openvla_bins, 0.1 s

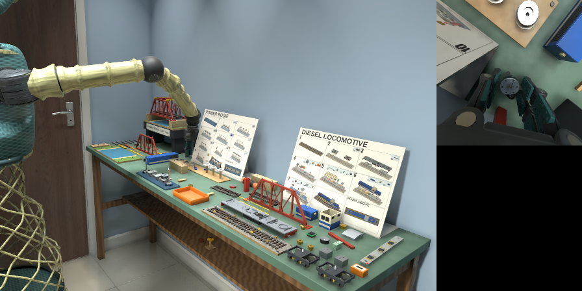R -149 52 2017, -3 97 22, -84 -14 52, 42. Base. Camera 529, 3 -97 -22

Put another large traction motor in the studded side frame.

128 128 128 128 128 128 60 128 128 128
